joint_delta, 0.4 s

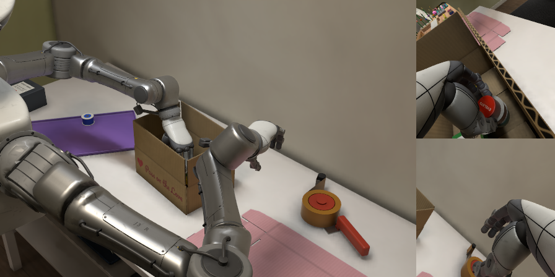R joints 28 81 -32 134 33 -45 57, 608 -294 272, 40 15 -91, 85 31 42, 54, tips 13 16 134, 25 85 135, 6 86 135, -12 87 131. L joints 64 42 -69 105 88 -59 -19, 566 25 72, -9 9 -99, 2 100 9, 36, tips 14 -24 134, 25 -76 136, 6 -76 136, -11 -70 131. Torso joints 726. Base. Camera -207 -1058 1046, 54 64 -55, 77 -64 1

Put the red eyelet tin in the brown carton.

R499500500500500501500501t500500500i500499500m500501501 L500500500500500500500506t500504500i500496500m500496500r500495500 B500500500
